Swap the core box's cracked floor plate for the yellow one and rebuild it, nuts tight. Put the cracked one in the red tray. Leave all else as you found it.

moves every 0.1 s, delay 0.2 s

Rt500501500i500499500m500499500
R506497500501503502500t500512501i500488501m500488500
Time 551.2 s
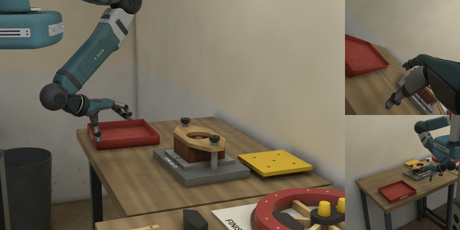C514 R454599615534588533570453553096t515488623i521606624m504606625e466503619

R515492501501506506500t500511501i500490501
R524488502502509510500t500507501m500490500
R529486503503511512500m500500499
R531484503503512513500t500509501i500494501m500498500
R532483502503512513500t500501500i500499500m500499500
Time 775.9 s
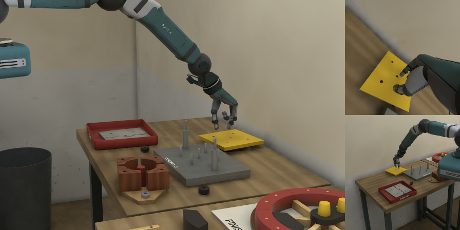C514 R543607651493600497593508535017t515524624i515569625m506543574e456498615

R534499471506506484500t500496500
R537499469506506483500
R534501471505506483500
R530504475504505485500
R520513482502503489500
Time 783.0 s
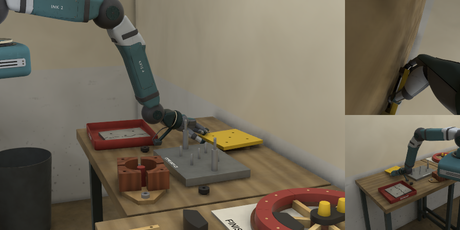C514 R532623659584550479524499597056t516498624i516595626m505543575e452512625

R502493499498499494500m501501501
R503492499498499494500
R503490498499499494500t496500500i498498499
R502486498500500495500t495500500i497498499
R502481499501500497500m500500501
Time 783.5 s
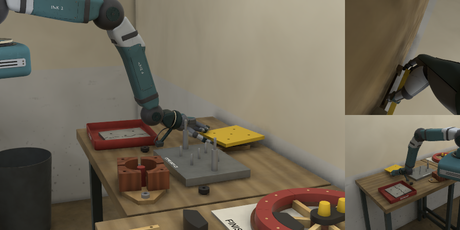C514 R534619658589541480522500598055t518499624i516596626m506544575e452513625

R502477500t494500500i497498500m499500500
R501484499501500499500m499500500
R500493499t494500500
Ri498498501
Rm501500500
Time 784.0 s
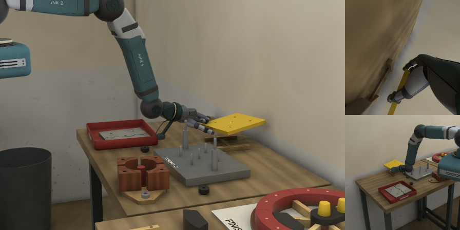C514 R535611658591537480522498598056t515499625i515595625m506544575e452506625

hold
R499499499t498500500i499497500
R498493498t500501500i500497500m500500498
R496486498m500500497
R494481497t499502500i500498500
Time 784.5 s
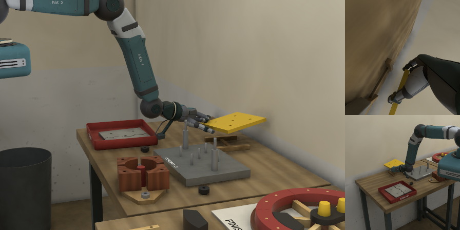C514 R534610658591537480522498598056t515498625i515595626m507544574e452506625

R493480497m500500498
R494481497
R495481497
R494481497
R494482497
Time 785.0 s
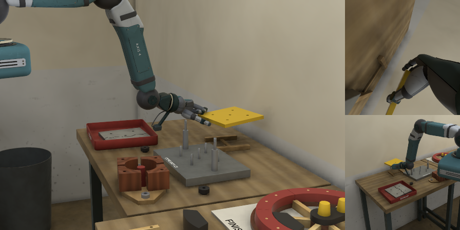C514 R532602657591537481522498598056t517497625i516593626m507544571e451497625

R496488498
R499495498
hold
hold
R500493492500501499500
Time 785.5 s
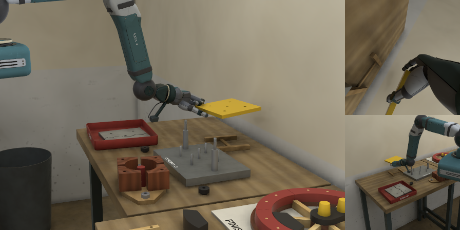C514 R529595656591537481522498598056t518497625i516593626m507544571e450489624

R500487485500502499500
R501486478500503499500t498503500
R501489474500504499500
R502493472500505499500
R502497470500505499500
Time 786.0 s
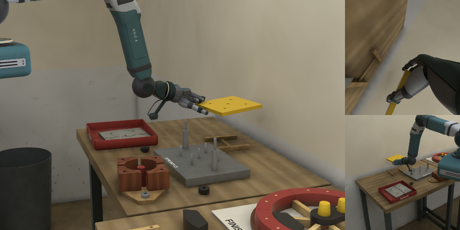C514 R529591651591537478524498597056t518497625i516593626m507544571e451485622

R501499469500505499500t497502500i499500500
R501499469500505499500
R501500469500505500500m500500501
R502499471500505500500
R501500482
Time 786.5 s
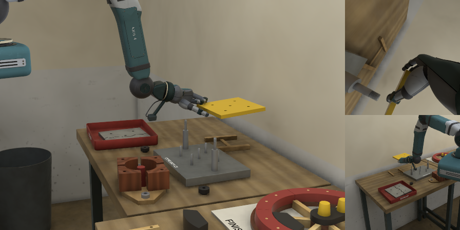C514 R530590636589536471532497595056t518498624i517594626m507544571e453483615

R501500492
hold
hold
B499500500
B491500500
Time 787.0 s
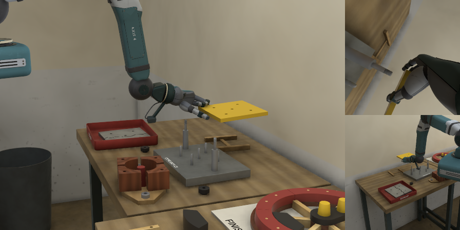C514 R530590628587536467537497593056t518498624i517594626m507544572e454482611

B477500500
R498498499500500499500t497501500 B461500500
B449500500
R497498498 B444500500
B446500501
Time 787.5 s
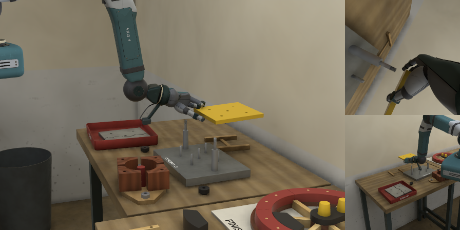C514 R524590624587536467537497593055t518498624i517594626m507544572e447482606

B454500501
B467500500
B483500500
hold
hold
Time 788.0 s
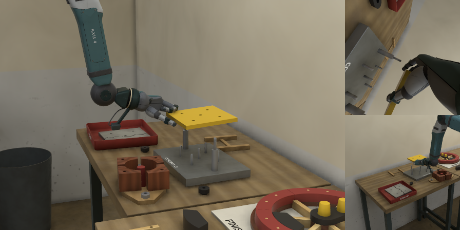C514 R503589608587536467536497593056t518498624i517594626m507544572e428482591

hold
hold
hold
hold
hold
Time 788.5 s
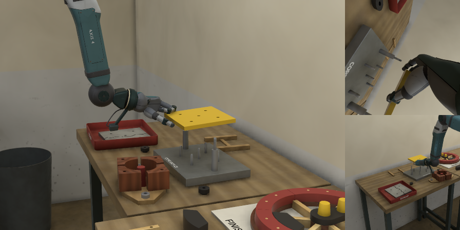C514 R503590607587536467536497593056t518498624i517594626m507544572e427482590

hold
R501508498
R502517497499501501500
R502524497499501502500
R501525499498500503500
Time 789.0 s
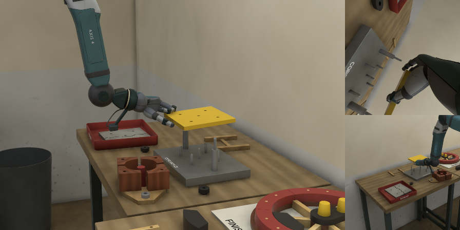C514 R503591607587536467537497593056t518498624i517594626m507544572e427483590

R500526500498500503500
R500524500499500502500
R500522500
R499519500
R499512500
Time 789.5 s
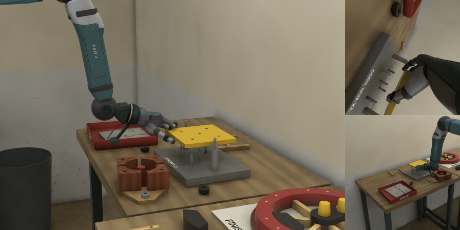C514 R504604606585539466537501593056t518498624i517594626m507544572e429493591

hold
hold
hold
hold
R500501500500500500500
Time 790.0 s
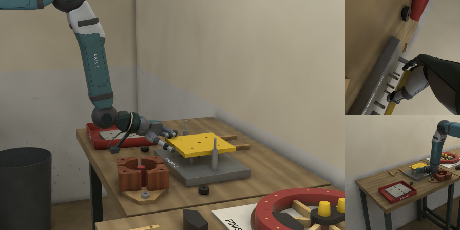C514 R504609606585540466537501593056t518498624i517594626m507544572e430499591

R499503501
R499505501
R500506500
R500507500
R499507499
R500504500
